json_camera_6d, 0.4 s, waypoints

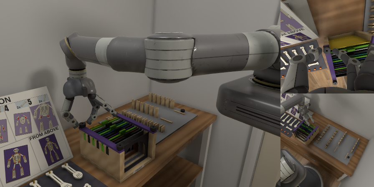R -220 104 857, -1 93 36, 83 -20 51, 31, tips 0 -28 176, 30 123 158, 0 26 178, -30 123 158. Base. Camera 559, 4 -94 -35
{"arm": {"position": [-0.220, 0.104, 0.857], "rotation": [-0.550, -0.308, 0.776, 0.835, -0.195, 0.515], "gripper": 0.031, "thumb": [0.000, -0.028, 0.176], "index": [0.030, 0.123, 0.158], "middle": [0.000, 0.026, 0.178], "ring": [-0.030, 0.123, 0.158]}, "base": [0.000, 0.000, 0.000]}

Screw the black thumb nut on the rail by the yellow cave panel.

{"arm": {"position": [-0.221, 0.105, 0.857], "rotation": [-0.991, -0.079, 0.111, 0.133, -0.371, 0.919], "gripper": 0.032, "thumb": [0.000, -0.029, 0.176], "index": [0.030, 0.125, 0.157], "middle": [0.000, 0.027, 0.178], "ring": [-0.030, 0.125, 0.157]}, "base": [0.000, 0.000, 0.000]}
